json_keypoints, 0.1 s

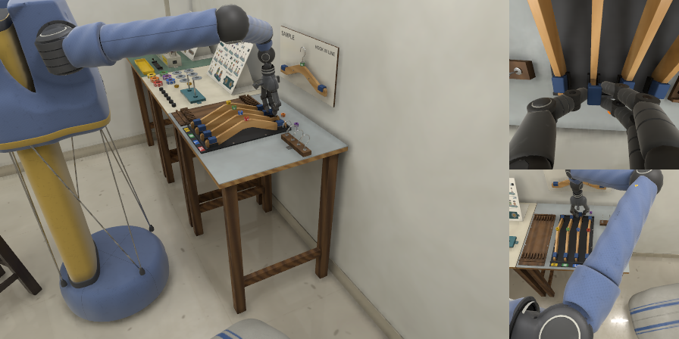R 887 -142 899, 10 0 -99, -3 100 -1, 18, tips 0 -20 176, 15 20 177, -15 20 178. Base. Camera 151 -1672 1651, 32 78 -54, 91 -40 -4
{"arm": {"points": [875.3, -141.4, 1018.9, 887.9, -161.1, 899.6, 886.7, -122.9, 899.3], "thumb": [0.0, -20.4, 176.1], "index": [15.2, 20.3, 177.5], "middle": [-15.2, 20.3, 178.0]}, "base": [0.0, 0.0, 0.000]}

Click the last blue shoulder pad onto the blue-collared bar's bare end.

{"arm": {"points": [873.9, -145.3, 1014.2, 887.5, -155.9, 894.8, 886.8, -132.6, 895.0], "thumb": [0.0, -2.2, 168.5], "index": [15.2, 6.3, 172.5], "middle": [-15.2, 5.3, 172.9]}, "base": [0.0, 0.0, -0.001]}
